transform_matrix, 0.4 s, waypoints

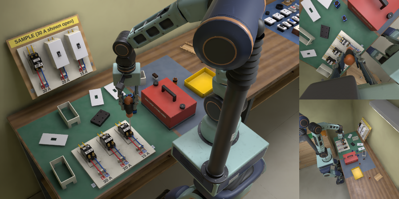R 322 190 1019, 0 0 -100, -59 -81 0, 32. Base. Camera -399 664 1920, 55 -44 -71, -62 -79 1
matrix: 0.809 -0.587 -0.004 0.322 -0.587 -0.809 -0.001 0.190 -0.002 0.003 -1.000 1.019; gripper: 0.032
base: 0.000 0.000 0.000

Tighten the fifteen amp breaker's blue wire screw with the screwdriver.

matrix: -0.020 -1.000 -0.002 0.326 -1.000 0.020 -0.006 0.191 0.006 0.002 -1.000 1.015; gripper: 0.000
